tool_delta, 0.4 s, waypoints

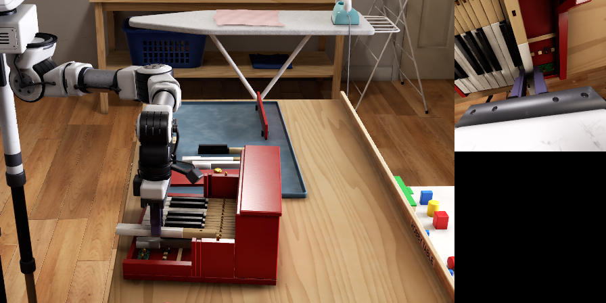R -137 759 1323, -1 100 1, -5 1 -100, 15. Base. Camera 843, 1 40 91, 100 -1 0

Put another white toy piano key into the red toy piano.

R536509508499501499494 B500500500
